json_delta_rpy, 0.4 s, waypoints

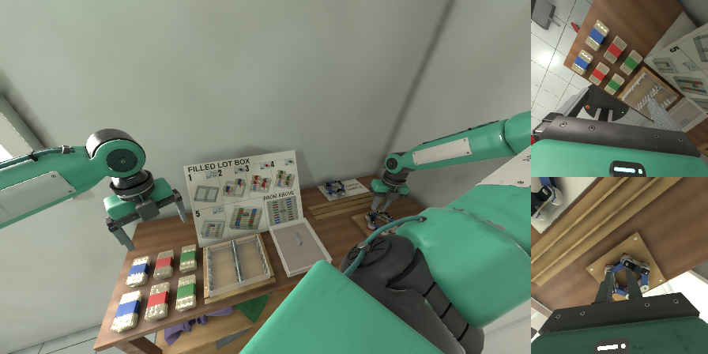R 175 -742 78, 0 0 -100, -78 -63 0, 24. L 497 -64 235, 0 0 -100, 0 -100 0, 110. Base. Camera 117 -62 588, 59 -56 -58, -69 -73 0

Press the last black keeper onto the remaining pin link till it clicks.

{"right": {"position": {"x": 1.4, "y": -150.3, "z": -1.5}, "rotation": {"roll": -0.4, "pitch": 0.2, "yaw": 18.1}}, "left": {"position": {"x": 0.1, "y": -0.8, "z": -0.1}}}
